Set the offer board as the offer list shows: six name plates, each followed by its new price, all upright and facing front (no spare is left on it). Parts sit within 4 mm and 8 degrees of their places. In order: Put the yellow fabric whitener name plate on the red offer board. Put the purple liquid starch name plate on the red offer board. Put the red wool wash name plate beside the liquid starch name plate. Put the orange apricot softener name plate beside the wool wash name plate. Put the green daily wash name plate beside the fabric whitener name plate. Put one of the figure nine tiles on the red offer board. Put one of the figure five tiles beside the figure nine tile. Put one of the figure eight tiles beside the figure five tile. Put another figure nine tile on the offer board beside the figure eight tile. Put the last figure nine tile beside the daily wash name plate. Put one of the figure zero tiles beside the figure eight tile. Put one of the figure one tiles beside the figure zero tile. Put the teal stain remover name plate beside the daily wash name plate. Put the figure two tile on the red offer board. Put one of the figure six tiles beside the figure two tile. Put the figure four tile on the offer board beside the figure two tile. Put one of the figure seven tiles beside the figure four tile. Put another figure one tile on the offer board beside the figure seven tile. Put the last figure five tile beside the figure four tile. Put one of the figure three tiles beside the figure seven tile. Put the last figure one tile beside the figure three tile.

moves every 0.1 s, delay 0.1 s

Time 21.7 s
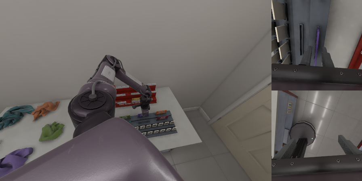C547 R615603209500600500554500416110e582513144 L517688352500600500485500599024e465565353 E557546

L499499499
hold
hold
hold
L499495499
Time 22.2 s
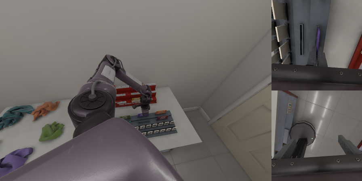C547 R615603209500600500554500416110e582513144 L517688352500600500485500599003e465565353 E557546

L499487499
L495480501
L487476504
L476479509
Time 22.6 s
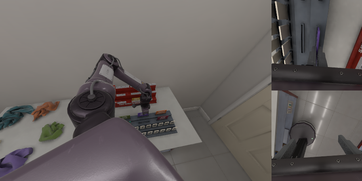C547 R615603209500600500554500416110e581513144 L516683352500600500485500599003e461562353 E557546

L464488515500501500500
L456495518
L454497519
L454498519
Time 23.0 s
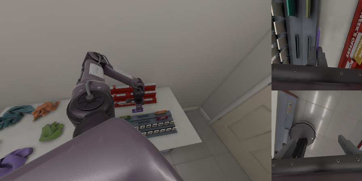C547 R615603209500600500554500416110e582513144 L502677359500600500486500599003e446559350 E557546

L454498518
L454497518
L454497519
L455497518501501500500
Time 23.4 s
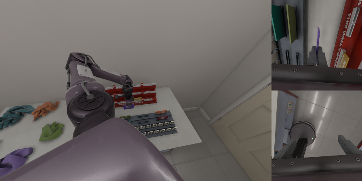C547 R615603209500600500554500416110e582513144 L484677366500600499486501599003e432557343 E557546

L454497518
L454497518e485498488
L455496518500500500500e488500490
L455496518e492500492
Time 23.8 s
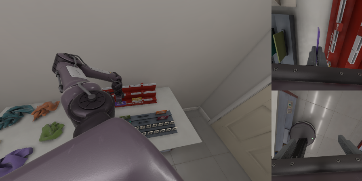C547 R615603209500600500554500416110e582513145 L461675376500600500487500599003e424555336 E557546

L455497519e495499495
L457498517
L462499514
L470502511
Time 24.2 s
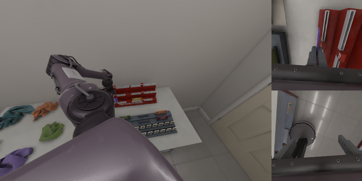C547 R615603209500600500554500416110e583513145 L444675384500600500487500599003e421555334 E557546

L479506508500501500500
L488508504
L495507501
L499504499
